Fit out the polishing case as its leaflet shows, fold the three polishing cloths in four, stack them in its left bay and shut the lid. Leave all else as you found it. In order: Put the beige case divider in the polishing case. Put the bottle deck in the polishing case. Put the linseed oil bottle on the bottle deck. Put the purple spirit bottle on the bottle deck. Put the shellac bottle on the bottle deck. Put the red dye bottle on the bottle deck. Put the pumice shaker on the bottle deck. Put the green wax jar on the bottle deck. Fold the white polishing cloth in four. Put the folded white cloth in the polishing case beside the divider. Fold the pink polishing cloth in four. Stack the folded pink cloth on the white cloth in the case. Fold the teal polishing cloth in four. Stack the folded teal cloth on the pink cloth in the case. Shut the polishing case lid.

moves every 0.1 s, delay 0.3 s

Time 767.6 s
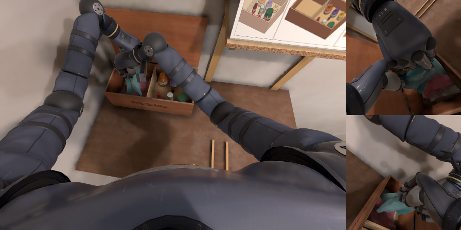C566 R453618349484598514403482514000t514536625i524548625m507549627r490543556l478542551e543609300 L455621371486598514402484513000t516462625i525448626m506447626r490457556l478458551e421593300 E494566

hold
R497501500500499501500 L497500500500499501500
R492502501501499503500e502497504 L493501501501499503500
R487502502501498504500e504495508 L489502503501498505500
R485503503501497505500e503493509 L486502504501498506500
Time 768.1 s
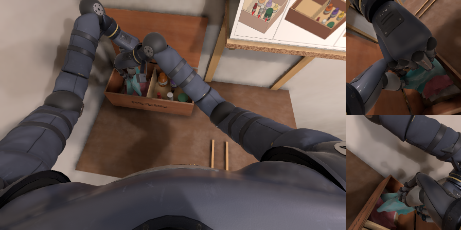C566 R452619349483598514403481514000t514536625i524548625m507549627r490543556l478542551e543609300 L455621371485598514402483513000t516462625i525448626m506447626r490457556l478458551e420593300 E494566

R483503504501497506500e502493508 L485502504501498507500
R482503504501498507500e501492508 L484502504501498507500
R482503503501498507500e500492508 L483503504501498507500
R482502503501498506500e499492508 L481503504501498506500
R482502503501499506500e497492507 L481502504501499506500
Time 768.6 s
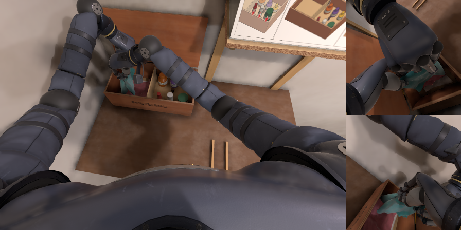C566 R444620350473595515404472509000t514536625i524548625m507549627r490543556l478542551e544605304 L447622373474595515404472509000t516462625i525448626m506447626r490457556l478458551e418591300 E494566

R482502503501499506500e496492506 L481502504501499506500
R484502502501499506500e496493505 L483502503501499506500
R486501502500500505500e495495504 L486502502500499505500
R490501502500500504500e496496503 L490500502500500504500
R493500502e498496503 L493500501
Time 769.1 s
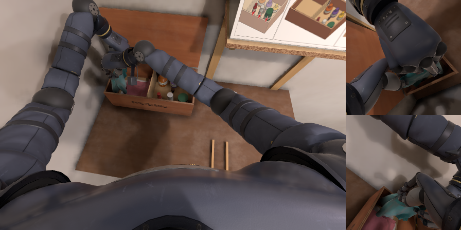C566 R434621352463592516408462506000t514536625i524548625m507549627r490543556l478542551e542600308 L437623375463591516408461506000t516462625i525448626m506447626r490457556l478458551e415589300 E494566

R497500501e500497502 L496500501
R499500499500500501500
hold
R501500500
hold
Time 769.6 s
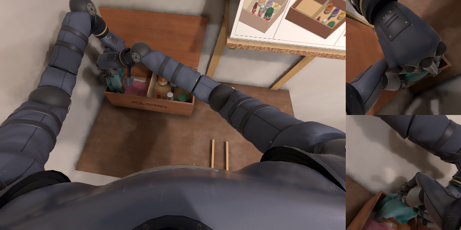C566 R430621353460590516409458506000t514536625i524548625m507549627r490543556l478542551e541599309 L433623376460590516409458506000t516462625i525448626m506447626r490457556l478458551e414588300 E494566

hold
hold
hold
hold
R499503500 L500503500500500501500
R498506500e501497502 L499506500
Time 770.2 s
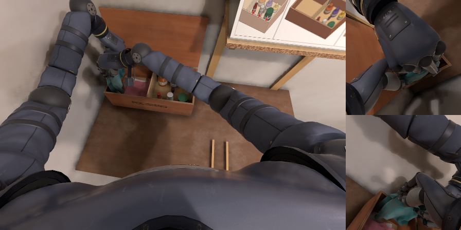C566 R430621353459590516410458506000t514536625i524548625m507549627r490543556l478542551e541599309 L433623376460590516409458506000t516462625i525448626m506447626r490457556l478458551e414588300 E494566

R498510500e502496503 L498510500
R498512501500500501500e501498502 L497512501501500501500
R499513501e501499501 L499513500
R501512500500500499500e502498502 L501513500500500499500
R505511500500500498500e504497503 L505511500499500497500
R507510499500500497500e506497504 L507510500499500496500
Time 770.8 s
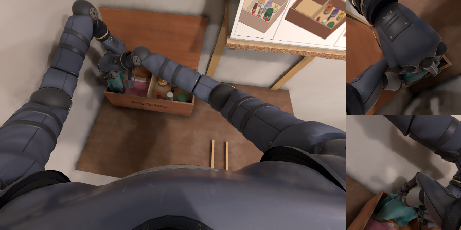C566 R429626353459590516410457506000t514536625i524548625m507549627r490543556l478542551e541598310 L432628376458589517410457506000t516462625i525448626m506447626r490457556l478458551e414590299 E494566

R508509499500500496500 L509508499500500496500
R509507499499501495500 L509507499500501496500
R509506499499501495500 L508506499500501495500
R509505499499500495500 L508506499499500495500
R508504499500500495500 L509505499499500495500
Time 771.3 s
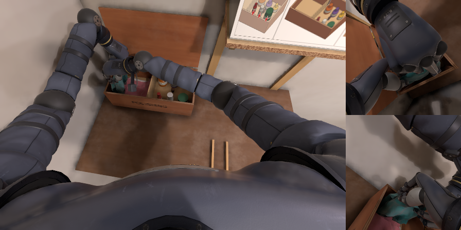C566 R432632353463592516408462507000t514536625i524548625m507549627r490543556l478542551e544597311 L436633376463592516408462506000t515462625i525448626m506447626r490457556l478458551e416592299 E494566

R508504499500501495500 L509504499500501495500
R509504499499501495500 L509504499500501495500
R509504499499500495500 L509503499499501496500
R509504499499500496500 L508503499499501496500
R509504499498501496500 L508503499499500495500
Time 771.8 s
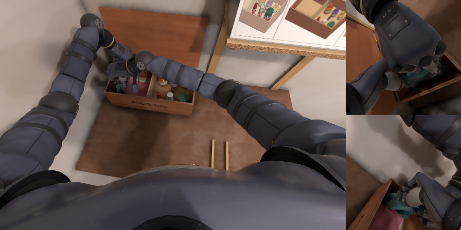C566 R437635353472595515405471508000t514536625i524548625m507549627r490543556l478542551e546596312 L440636376472595515405471508000t515462625i525448626m506447626r490457556l478458551e417594298 E494566

R509503499498501495500 L509504499499500495500
R508503499499500495500 L509503499499501496500
R508503499499500495500 L509503499498501496500
R508503499499501495500 L508503499498500495500
R508503499499501496500 L508503500499500495500
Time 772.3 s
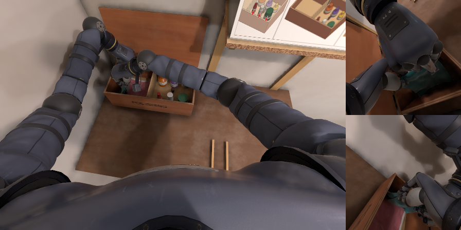C566 R443637352481597513403479510000t514536625i524548625m507549627r490543556l478542551e548595313 L445638375480597514403479509000t516462625i525448626m506447626r490457556l478458551e420594298 E494566

R508503499498500496500 L507503499499500495500
R507503499498500495500 L507503499499501495500
R506503499499500495500 L507503499499501496500
R505503499499500496500 L506502500499500496500
R505502499499501497500 L505501500499500497500
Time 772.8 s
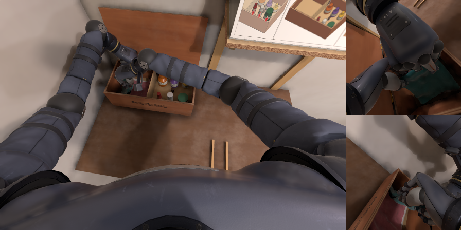C566 R447639352489599511401488511000t514536625i524548625m507549627r490543556l478542551e549594314 L450640375489599511401488511000t516462625i525448626m506447626r490457556l478458551e422595299 E494566

R504502499499501497500 L504501500499500498500
R503501499 L503501499500500498500
hold
hold
R500500500
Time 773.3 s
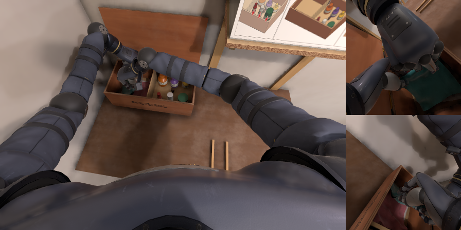C566 R450640351496599509401495512000t514536625i524548625m507549627r490543556l478542551e549593315 L453641375495599509401494511000t516462625i525448626m506447626r490457556l478458551e423595299 E494566

hold
hold
R502502499500500499500 L502502500500501499500
R504505499501500497500 L504505500500501497500
R506509499501500495500 L506508499501500495500
R508511499501501494500 L508510499501500494500
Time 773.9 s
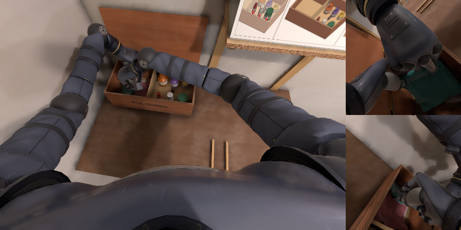C566 R451641351496599509401495512000t514536625i524548625m507549627r490543556l478542551e549593315 L453642374496599510401495512000t516462625i525448626m506447626r490457556l478458551e423595299 E494566

R508512499501501494500 L509511499501501494500
R508512499501501494500 L509511499501501494500
R508512499501501493500 L507512499502501494500
R507512499502500493500 L506512499502501494500
R505511499502500495500 L505510499501500494500
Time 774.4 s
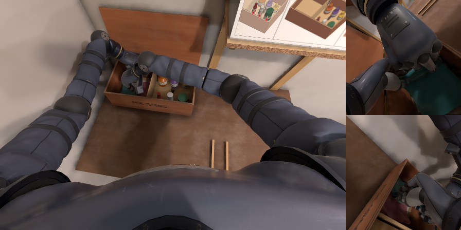C566 R455646351506599511401505513000t514536625i524548625m507549627r490543556l478542551e549593315 L458647374507599511401505513000t515462625i525448626m506447626r490457556l478458551e425597298 E494566

R505510499501501496500 L505508499501500495500
R504507499500501496500 L504506499501501497500
R503505500500500497500 L503504500501501498500
R501502500 L501502500
L500501500
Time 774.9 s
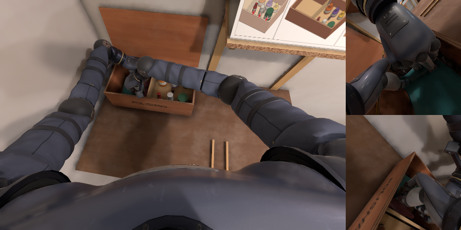C566 R458652351516598513402514514000t514536625i524548625m507549627r490543556l478542551e548594314 L461652374516598513402514514000t515462625i525448626m506447626r490457556l478458551e427599297 E494566

hold
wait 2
Rt502514496i499498499m499495497r500500501l500500501 Lt500488496i498506498m500505497r500500501l500501501
R499500500t501505498i500507501m499504498r500500503 L499500500t500496498i499499500m500498499r500501502l501502503
Rt501495499i500510500m499513499r500498508l501499504 Lt500506499i500489500m500490499r500501505l501502506
R499500500500500501500t501490499i501515500m500515499r500499506l501498505 L498499500t500510499i500488499m500488500r500502505l501502507
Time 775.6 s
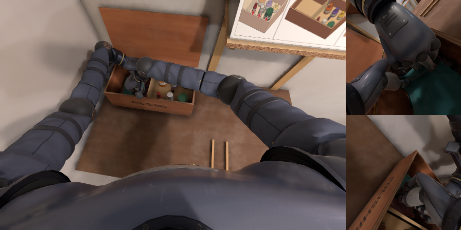C566 R458652351517598513402515514000t514536625i524549625m507550627r490542556l478542551e547593314 L461653374517598514402515515000t515462625i525448626m506447626r490457556l478458551e427599298 E494566

R499499500t500489500i500513500m500513500r500499503 Lt500511500i499488499m500490500
Ri500508500m500506500r500500502 L499499500500500501500t500506500i499495499m500496500r500500502
R499500500r500500502l500500502 L499500500r500500502l500500501
R499500500r500500502 Lr500500502
R499500500r500500502l500500502 L499500500r500500502
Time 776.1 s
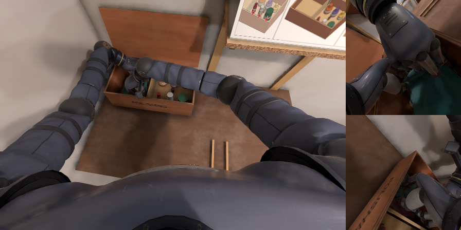C566 R458652351516598513402514514024t515528624i524566625m506567625r490541563l479540556e547594314 L461653374516598514402514515022t515472624i524434625m507434625r490459562l479461559e427599298 E494566

R499499500501500501500r500499501 Lr500500502
R499499500
Rl500499501 L500500500500500501500r500501501
hold
Rl501499501
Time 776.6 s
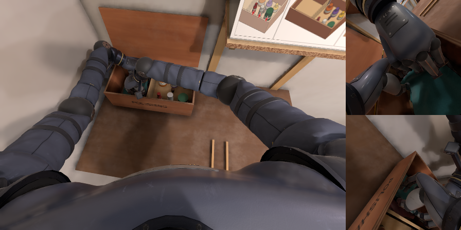C566 R457652351515598514402513514025t515527624i524566625m506567625r490540566l478540559e547594314 L460653374516598514402514515023t515472624i523435625m507435625r490459565l478461559e427598298 E494566

L500498499
R499495500 L500494499
R499489500500500501500 L499489500500499501500
R497482500500500502500e504491506 L497483500500499502500
R497477500500499503500e505491506 L496478500500500503500
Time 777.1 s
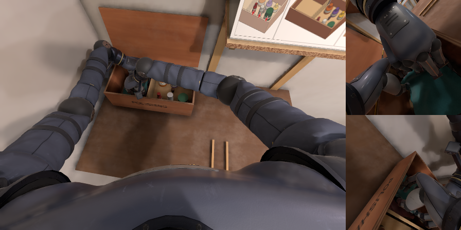C566 R457652351516598514402514514025t515527624i524566625m506567625r490540566l479539560e547594314 L460652374515598514402513514023t515472624i523435625m507435625r490460566l478461559e427599297 E494566

R496475500500499504500e505493505 L496476501501500504500
R495476500500500504500 L495475501501499504500
R494476500501500505500 L495475501500499504500
R494476500501499505500 L494476501500499504500
R495479500500499504500 L495479501500499504500
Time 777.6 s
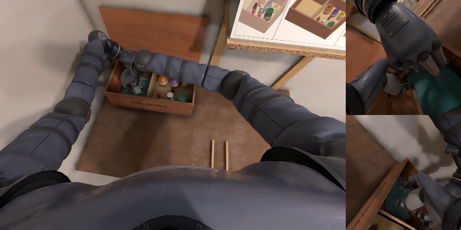C566 R455640351510598514401508514025t515527624i524566625m506567625r490540566l479539560e549590317 L458640374509598515401507513023t515472624i523435625m506435625r490460566l478461559e423598297 E494566

R496483499500499503500 L495482501500500504500
R496487499 L497486501500500503500
R497490500500500502500 L498490500
L499495500
R500499500
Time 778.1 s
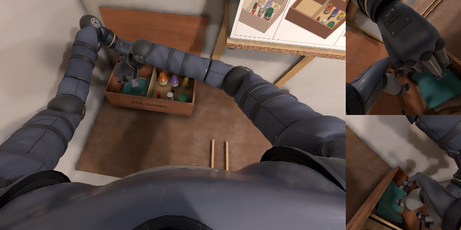C566 R452630351503599516401501512025t515527624i524566625m506567625r490540566l479539560e550588318 L455630375502599515401500512023t515472624i523435625m506435625r490460566l478461559e421595298 E494566

L500500500
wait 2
B496500496
B484500484
B469501468
R503497495501500500500 L503497495501500501500 B456502454
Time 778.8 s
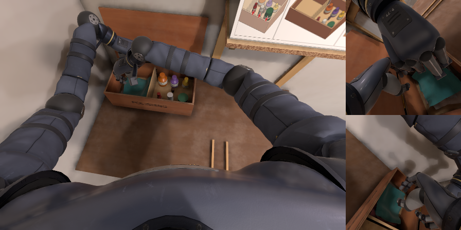C566 R451629351502599515401500512025t515527624i524566625m506567625r490540566l479539560e550587318 L454629375502599515401500512023t515472624i523435625m506435625r490460566l478461559e421595298 E494566

L505495493 B449503447
B447503447
B453502454
B465501467
B481500483
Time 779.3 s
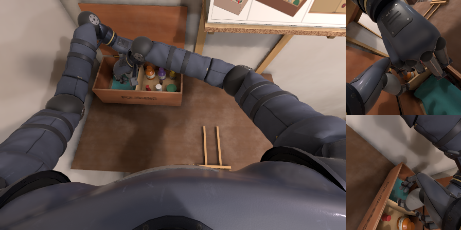C566 R452629350502599516401500512025t515527624i524566625m506567625r490540566l479539560e552587314 L455629374501599515401499512023t515472624i523435625m506435625r490460566l478461559e422595297 E494566

R497504506 L496504505
L498502503
hold
hold
Rt500499500i500501500m500501500
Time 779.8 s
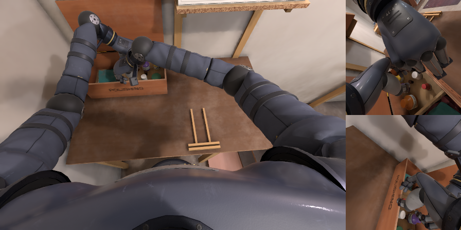C566 R452629351502599516401500512025t515527624i524566625m506567625r490540566l479539560e550587318 L454628375501599516401499512023t515472624i523435625m506435625r490460566l478461559e421595298 E494566

R505499498499500500500t500491500i500510500m500510500 L499495500499497498500
R510498497498500500500t500482500i500518500m500518500 L498490503497494495500
R516497496497501500500t500480500i500520500m500520500 L497483504494490492500
R520495493496501501500 L497478504493488491500
R522494492495501501500 L497475504493486490500
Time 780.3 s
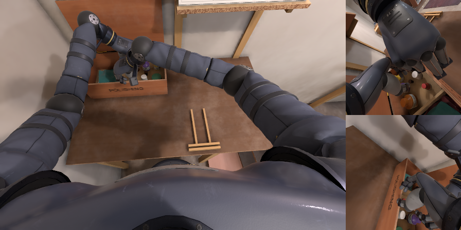C566 R453628350502599515401500512036t515522624i524572625m506573625r490540566l479539560e552588319 L454627375503599515400502509023t515472624i523435625m506435625r490460566l478461559e420595299 E494566

R522494492495501501500 L497476505494485490500
R522495492496501500500 L497478506497484491500
R522496492496501500500 L497480507500484492500
R522496492496502500500 L498481508502483493500
R522496493496502500500 L498482508503482494500
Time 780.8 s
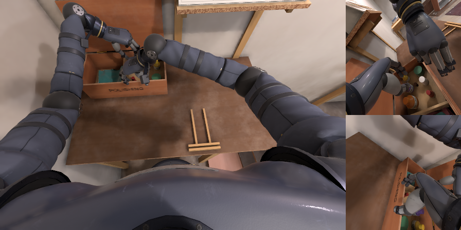C566 R464626346500600507401499514069t515505624i524589625m506589625r490540566l479539560e563589318 L453615377518598506403519484023t515472624i523435625m506435625r490460566l478461559e419594299 E494566

R522497493497503500500 L499482508503482494500
R523498494498503500500 L499483508503482494500
R523500494499504500500 L500483509504482495500
R523500494499504500500 L500483509504483495500
R523501494499504500500 L499482508504483494500
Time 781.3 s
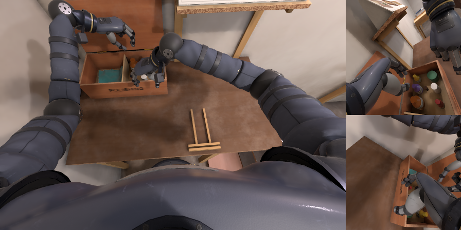C566 R475624342500600502402500518070t515505624i524589625m506589625r490540566l479539560e575590315 L452605382527595517416531455023t515472624i523435625m506435625r490460566l478461559e419599294 E494566

R523501494499505500500 L499483508504482495500
R523501494500505500500 L500484510504482496500
R524502495500505500500 L500484511505482496500e499505495
R524503495500505500500 L500486511505482496500e499504495
R523502496500506500500 L499487511506482497500e500503496
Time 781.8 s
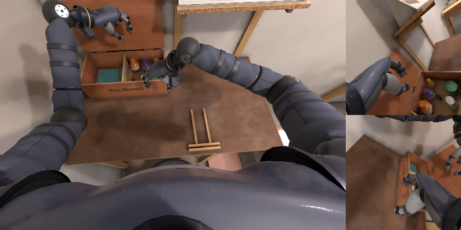C566 R488624339500600500404500527070t515505624i524589625m506589625r490540566l479539560e587590310 L452596388527591532439542433023t515472624i523435625m506435625r490460566l478461559e421604291 E494566

R523502496500506500500 L500486512506483498500e501502498
R523503497500505500500 L500487512506483498500e501501500
R523504497499505499500 L501486513506482498500e504501502
R524504498499506499500 L501486513506482498500e507499503
R524504498500506500500 L501487517506482498500e507496507
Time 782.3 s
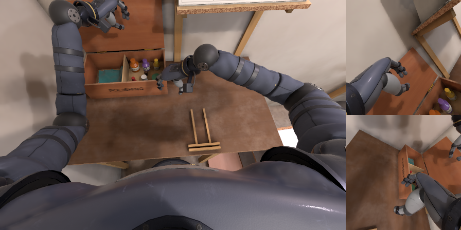C566 R501625337500600501407499536070t515505624i524589625m506589625r490540566l479539560e599590302 L451588395519585549466552422023t515472624i523435625m506435625r490460566l478461559e421605289 E494566

R523504498500506500500 L500489521506482498500e506492510
R520504497500505500500 L500492524505484499500e505488514
R517503498500504500500 L500494526504486500500e504484516
R512502499500503500500 L499496524503489500500e502484515
R509502500500503500500 L499497518502493500500e501486512
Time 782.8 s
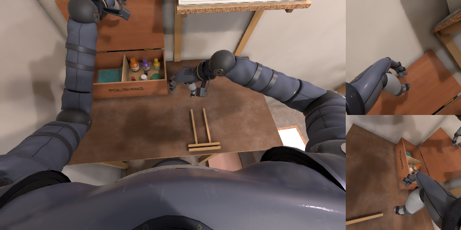C566 R513628336500600500411500546070t515505624i524589625m506589625r490540566l479539560e609588295 L451581404504579561494562421023t515472624i523435625m506435625r490460566l478461559e424602294 E494566

R505501500 L499499509501496500500e500492506
Le500497502
L499500500
hold
hold
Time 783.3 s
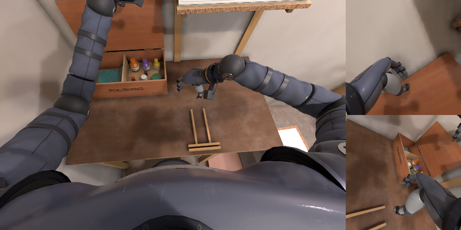C566 R518629335500600500414500550070t515505624i524589625m506589625r490540566l479539560e613586292 L451580414495577564505564424023t515472624i523435625m506435625r490460566l478461559e425596299 E494566

L500501503
L499502506e496495503
L499504506e493493503
L498506505e493495502
L499509504499501499500m500497501
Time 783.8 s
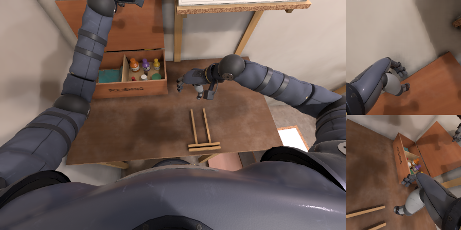C566 R518629335500600500414500550070t515505624i524589625m506589625r490540566l479539560e613586292 L450580415495576564505564424023t515472624i523435625m506435625r490460566l478461559e424595300 E494566

L499510504
L499508504499500500500m500495502
Lm500494502
Lm500493503
Lm500492503
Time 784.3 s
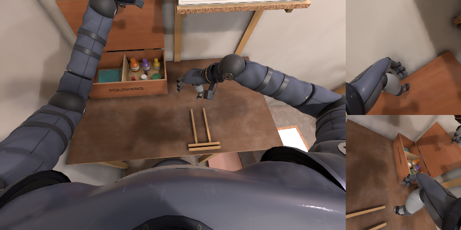C565 R518628335500600501414500550070t515505624i524589625m506589625r490540566l479539560e613586293 L450582416496576565505565424021t515472624i523435625m506439624r490460566l478461559e422594300 E494566

L499505503
L499505499m500491503
L499504495
L500503493
L500501491m500497500
L501500489m500502499
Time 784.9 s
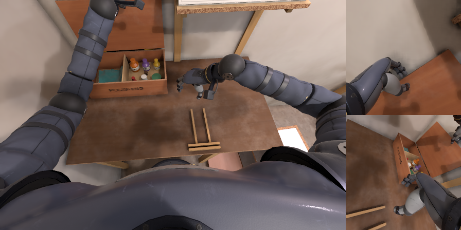C566 R518628335500600500414500550070t515505624i524589625m506589625r490540566l479539560e613586292 L450582415495576565505565424023t515472624i523435625m506433626r490460566l478461559e422595299 E494566

L501500489m500505498
L501500493
Lm500503499
R500500500
hold
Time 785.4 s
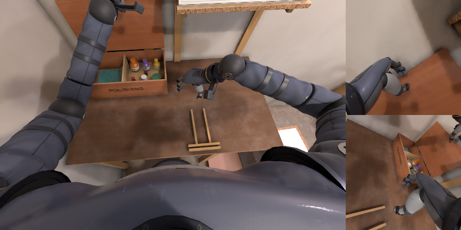C566 R518628335500600500414500550070t515505624i524589625m506589625r490540566l479539560e613586292 L451583410496577564505564424024t515472624i524434625m506433626r490460566l478461559e421598296 E494566

hold
L499499500502500500500
L499499501503500500500
L499499503505500500500
L500499504506500500500
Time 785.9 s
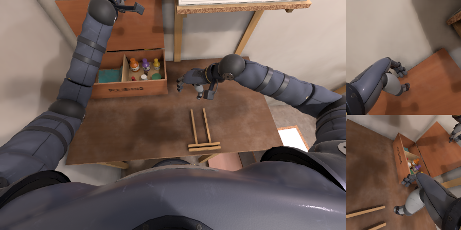C566 R518628335500600500414500550070t515505624i524589625m506589625r490540566l479539560e613586292 L451583410495576565505565424023t515472624i524434625m506434625r490460566l478461559e421598296 E494566

L500500503507500500500
L499499503507500501500
L499499504507500501500
L500500505507500500500
L500502505507500500500e503504497
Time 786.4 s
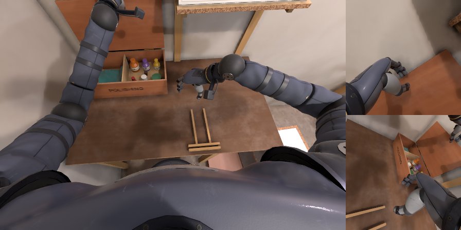C566 R518628335500600500414500550070t515505624i524589625m506589625r490540566l479539560e613586292 L450582412495569573505573432023t515472624i524434625m506435625r490460566l478461559e422601294 E494566

L500502505507500501500e500502498
L499503505506500501500e500501498
L499505504504500500500e501502499
L500505502e502503498
L500506501501500500500e502503498
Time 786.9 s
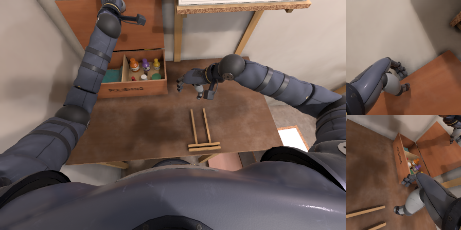C566 R518628335500600500414500550070t515505624i524589625m506589625r490540566l479539560e613586292 L450583415494559580504581441023t515472624i524434625m506435625r490460566l478461559e423602293 E494566

L500503500
hold
hold
Li500501500
hold
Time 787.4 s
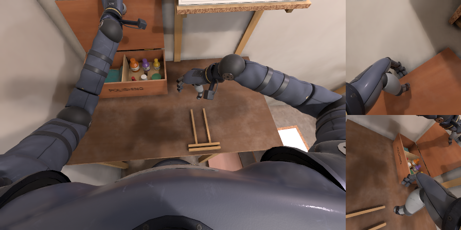C566 R518628335500600500414500550070t515505624i524589625m506589625r490540566l479539560e613586292 L450584416494557582504582443024t515472624i524434625m506434625r490460566l478461559e424603292 E494566

L500501498i500502501m500502500
L500501495
L500500492
L501500489i500503499m500503499
L501501488
L501501488i500503499
L501502488i500503499m500503499
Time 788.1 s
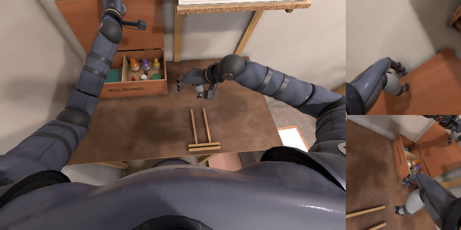C566 R518628335500600500414500550070t515505624i524589625m506589625r490540566l479539560e613586292 L450584413494557582504582443024t515472624i524433627m506433626r490460566l478461559e422605290 E494566

L501502488
L501502488
L501503488i499503499m500503499
L501503489
L501503489m500503499
